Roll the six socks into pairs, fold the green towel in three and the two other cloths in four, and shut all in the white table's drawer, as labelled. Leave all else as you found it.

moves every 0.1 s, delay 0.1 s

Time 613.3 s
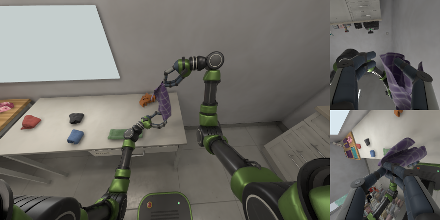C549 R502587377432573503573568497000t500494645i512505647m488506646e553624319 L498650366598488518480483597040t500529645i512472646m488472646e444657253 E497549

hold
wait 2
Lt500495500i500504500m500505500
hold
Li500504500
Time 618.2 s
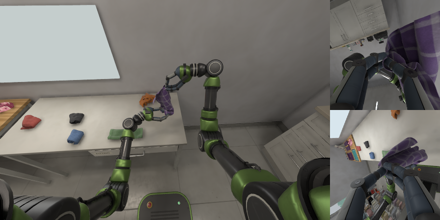C549 R504596379431572506571570493000t500494645i512505647m488506646e555630313 L503639367599510503502458591000t500505646i512495646m488495648e445654265 E497549

R505517502 L502482502512506515500
R505517502500502501500 L500483503511505515500
R505517502501502501500 L499484504511505516500
R505518501501503501500 L497484505511505516500
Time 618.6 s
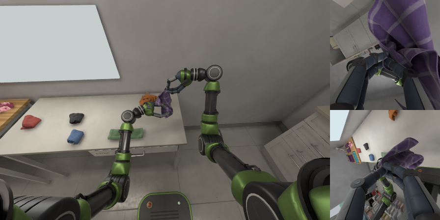C549 R506601380430571508571570492000t500494645i512505647m488506646e556632311 L503635368597525499514448585000t500505646i512495646m488495648e445653270 E497549

R505518501501503500500 L495484505511504516500
R506519501500503500500 L494484505510504516500
R506519501500503500500 L492483506510503517500
R506520501500503501500 L490484506510503518500
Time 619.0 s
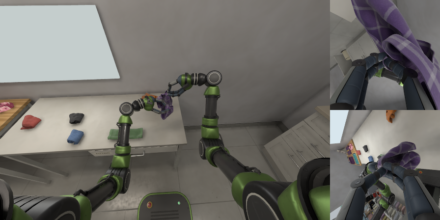C549 R508608381430571511570571490000t500494645i512505647m488506646e557636306 L502630370590545499530442576000t500505646i512495646m488495648e445649279 E497549

R506520500500503501500 L488483507510502518500
R506520500500503501500 L487483507509501518500
R506520500500503500500 L485481508509500518500
R506520500500503500500 L483481508508499518500
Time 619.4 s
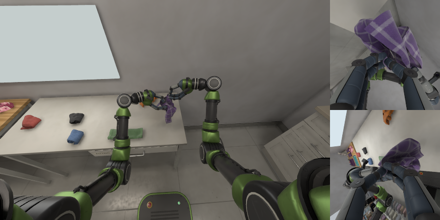C549 R509614382430570513569572488000t500494645i512505647m488506646e557639303 L498625373580560502542441569000t500505646i512495646m488495648e445647285 E497549

R506521499500503500500 L481479508508499518500
R506521499500503500500 L480479508508498518500
R506521498500503500500 L478477508507498518500
R507521498501503500500 L477477507507497518500
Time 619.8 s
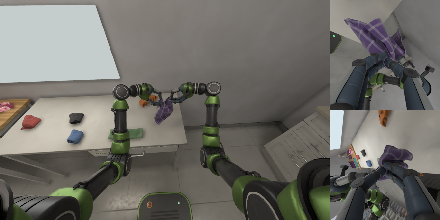C549 R511621382430570515568572485000t500494645i512505647m488506646e558642298 L492619376566574510553445564000t500505646i512495646m488495648e445642293 E497549

R507521498501503500500 L475475507506496517500
R506521498500503500500 L475475506506495516500
R506520497500503500500 L475475504505494515500
R505519497500503500500 L475475503505494515500
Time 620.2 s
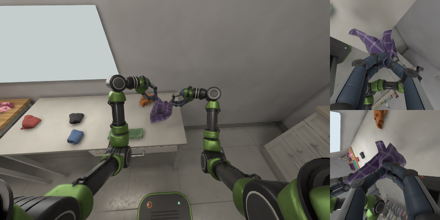C549 R514629382430570518568572483000t500494645i512505647m488506646e558645294 L484612379550585518560451563000t500505646i512495646m488495648e444637300 E497549

R506518497500503500500 L475475502504494514500
R506517497500503500500 L476475501504494513500
R505514497500503500500 L480480500503495510500
R503511497 L485484499502496508500
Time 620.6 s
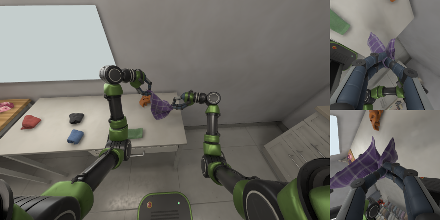C549 R516636381431570520567572481000t500494645i512505647m488506646e559648288 L474603381532591526564459565000t500505646i512495646m488495648e444631307 E497549

L491491499
hold
L499499499500499501500
hold
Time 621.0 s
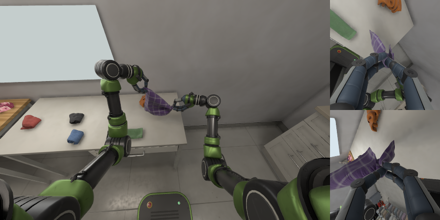C549 R516638381431570521566572480000t500494645i512505647m488506646e558648287 L471600381527592528564461566000t500505646i512495646m488495648e444629308 E497549

L500499498
hold
hold
R503499499t500511495i500491496m500492496
